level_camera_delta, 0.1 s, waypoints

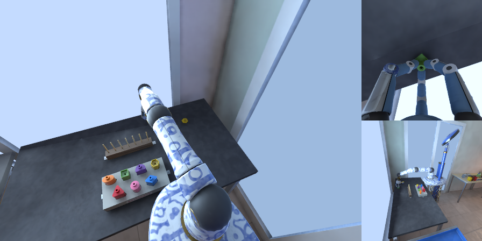R -211 775 706, -4 99 10, -83 -9 55, 13, tips 0 -16 146, 12 7 146, -12 7 146. Base. Camera 802, 0 75 66, 100 0 0

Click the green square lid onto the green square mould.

R495422468500500500487t500512494i485492491m515492491 B501500500
